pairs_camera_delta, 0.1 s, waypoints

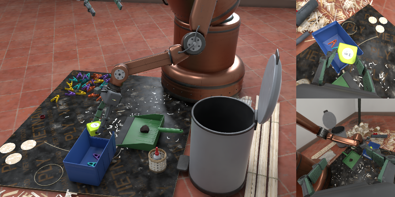R -197 -429 1471, 50 81 -29, -82 34 -47, 138. L -229 122 1383, -40 88 24, -42 -41 81, 73. Camera 1055, -4 -83 -56

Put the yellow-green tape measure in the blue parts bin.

R: position x=+0 y=+0 z=+0 rotation rx=-0.2 ry=+0.3 rz=-0.1 | L: position x=-4 y=+14 z=+8 rotation rx=+0.0 ry=-0.2 rz=+0.0 grip=-10
